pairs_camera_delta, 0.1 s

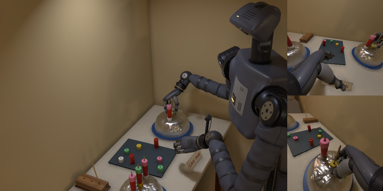R 157 99 1889, 8 99 8, -100 8 -1, 11, tips 15 27 124, 15 62 125, 6 44 69, -10 41 61, -22 40 56. L 217 236 1593, 13 33 93, 99 -1 -13, 96, tips 15 12 123, 21 -106 124, 4 -106 125, -13 -107 122, -28 -104 102. Camera 1907, -7 -88 -48

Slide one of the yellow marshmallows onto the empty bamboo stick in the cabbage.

R: position x=+0 y=-1 z=+0 rotation rx=+0.1 ry=+0.0 rz=+0.1 grip=-11 thumb thumb_x=+0 thumb_y=+4 thumb_z=-1 index index_x=+1 index_y=-3 index_z=-1 middle middle_x=+0 middle_y=+0 middle_z=+0 ring ring_x=+0 ring_y=-1 ring_z=+1 little little_x=+0 little_y=+0 little_z=+0 | L: position x=+0 y=+0 z=+0
